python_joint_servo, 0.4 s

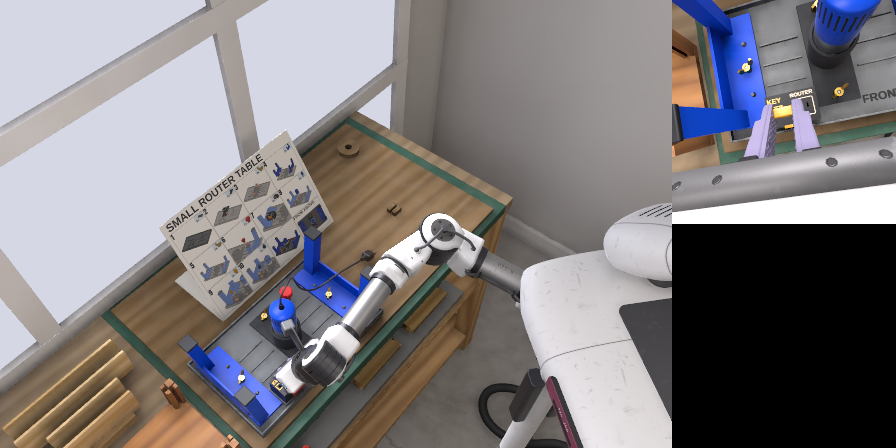R joints -48 106 -92 90 -107 93 98, 300 627 145, 43 34 -83, 64 -77 1, 19. Torso joints 617. Base. Camera -319 560 1392, 62 -6 -78, -14 -99 -4
arm.servo_j([-0.838, 1.852, -1.613, 1.570, -1.865, 1.620, 1.703])
arm.gripper.move(0.019)
torso.move(0.617)
base.move(0.000, 0.000, 0.000)

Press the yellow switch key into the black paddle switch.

arm.servo_j([-0.889, 1.798, -1.667, 1.498, -1.918, 1.567, 1.697])
arm.gripper.move(0.000)
